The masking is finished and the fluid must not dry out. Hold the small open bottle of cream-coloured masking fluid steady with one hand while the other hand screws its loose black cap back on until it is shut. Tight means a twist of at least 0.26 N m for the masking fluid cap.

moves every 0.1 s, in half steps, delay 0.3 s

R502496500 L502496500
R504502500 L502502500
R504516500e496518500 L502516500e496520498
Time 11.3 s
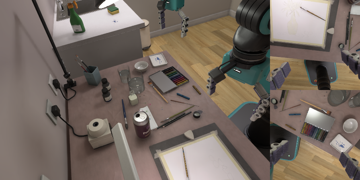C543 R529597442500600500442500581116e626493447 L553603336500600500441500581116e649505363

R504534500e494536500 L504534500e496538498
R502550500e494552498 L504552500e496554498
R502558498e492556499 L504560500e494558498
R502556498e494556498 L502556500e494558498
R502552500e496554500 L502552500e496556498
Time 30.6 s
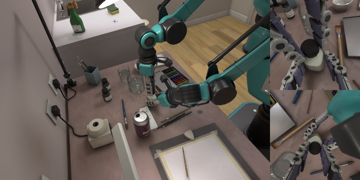C543 R498640399500600500462500407028e587530429 L499656398449564557575500566044e615557369

hold
hold
R504496498500526500500
R504496498500556500500
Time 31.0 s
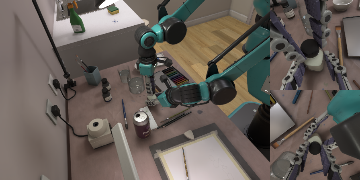C543 R498640399500600500462500407028e587530430 L499656398450564557575500566044e615557369

R504496498500592500500
R504496500500616500500
R504498500500632500500
R502498500500638500500 L502496500
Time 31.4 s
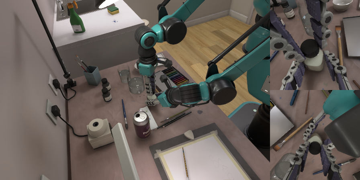C543 R498640399500600500451500413028e587530429 L499656398449564558575500566044e615557369

R502498500500640498500
R504496500500640498500
R504496500500640500500
R504496500500640500500
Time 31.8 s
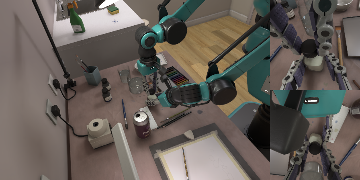C543 R498640399499600500406499466028e587530429 L499656398449564558575500566044e615557369

R504496500500640500500
R504496500500640498500
R504496500500640498500
R504496500500642498500
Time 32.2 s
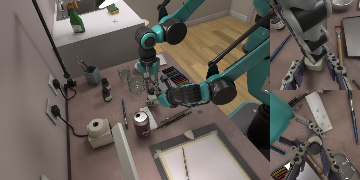C543 R498641399500600500406500535028e587530429 L499656398449564558575500566044e615557369

R504496500500642500500
R504496500500640500500
R504496500500640500500
R504496498500640498500
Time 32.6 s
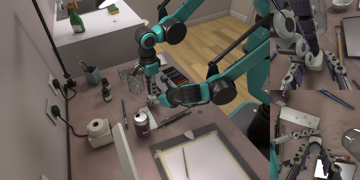C543 R498641399500600500470500596028e587530429 L499656398449564558575500566044e615557369

R504496498500640498500
R504496498500640500500
R504496500500642500500
R504496500500642500500
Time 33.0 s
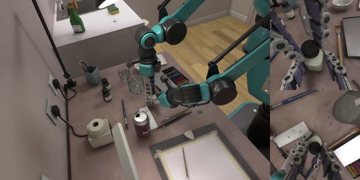C543 R498641399499600500549500587028e587530429 L499656398449564558575500566044e615557369

R504496500500640500500
R504496498500640500500
R504496498500640500500
R504496498500638500500
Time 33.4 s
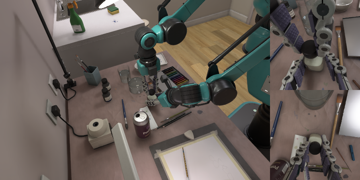C543 R498641399500600500594500534028e587530429 L499656398449564558575500566044e615557369

R504496498498622500500
R504496500498602500513
R504496500500566500500
hold
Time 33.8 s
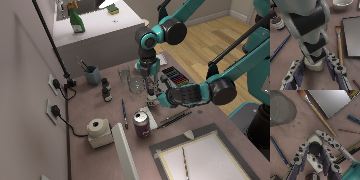C543 R498641399500600501585501447028e587530429 L499656398449564558575500566044e615557369

R502496500500512500500
R502496500500496500500
R502496500500454500500
R502496500500410500500
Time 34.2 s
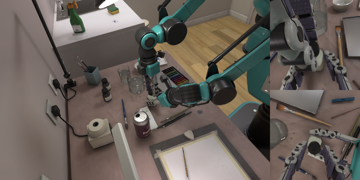C543 R498641399500600500552500415041e587530429 L499656398449564558575500566044e615557369

R502496500500376500500
R502496500500362500500
R502496500500358500500
R502496500500356500500
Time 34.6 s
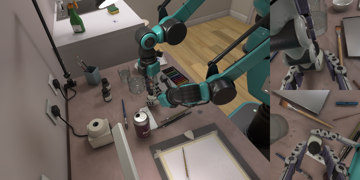C543 R498641399500600500568500427041e587530429 L499656398449564558575500566044e615557369

R502496500500356500500
R502496500500356500500
R502496500500356500500
R504496500500356500500
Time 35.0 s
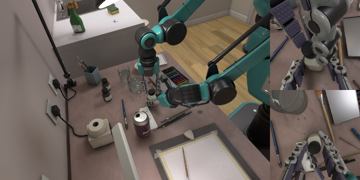C543 R498641399500600500600500499041e587530429 L499656398449564558575500566044e615557369

R504496500500356500500
R504496500500364500500
R502496498500402500500
hold
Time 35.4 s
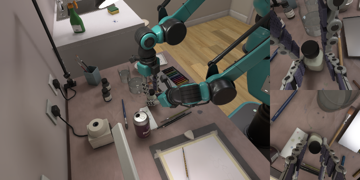C543 R498641399500600500568500573041e587530429 L499656398449564558575500566044e615557369

hold
R502496500500494500483
hold
hold
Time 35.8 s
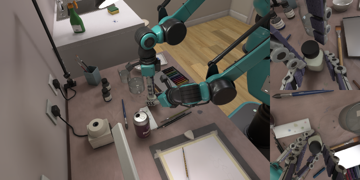C543 R498641399500600500514500599041e587530429 L499656398449564558575500566044e615557369

hold
hold
hold
R504496500500506502494
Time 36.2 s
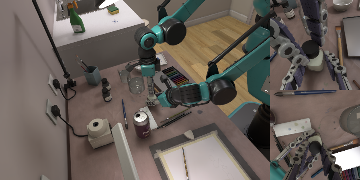C543 R498641399500600500511500599028e587531429 L499656398449564558575500566044e615557369

R504496500500534502500
R504496500500568500500
R502496500500602500500
R502496500500624500500
